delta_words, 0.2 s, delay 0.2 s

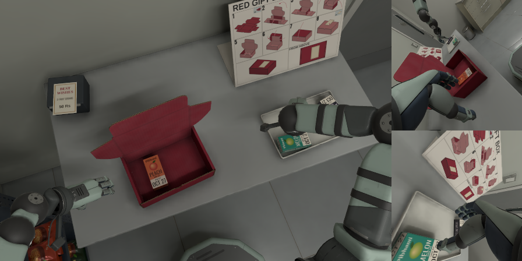R 328 932 399, 30 95 -6, 20 -1 98, 69, tips 13 -2 104, 17 80 105, 3 80 105, -10 81 102. L -246 856 132, -2 100 5, -84 1 -54, 69, tips 12 1 104, 18 -80 105, 4 -80 105, -10 -81 102. Base. Camera 1038, 2 93 36, 100 -2 0

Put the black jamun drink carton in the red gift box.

R right 95 down 4 away 39 cw 28 close 1t500500500i500500500m500500500r500500500 L right 0 open 1t500500500i500500500m500500500r500500500 B500500500
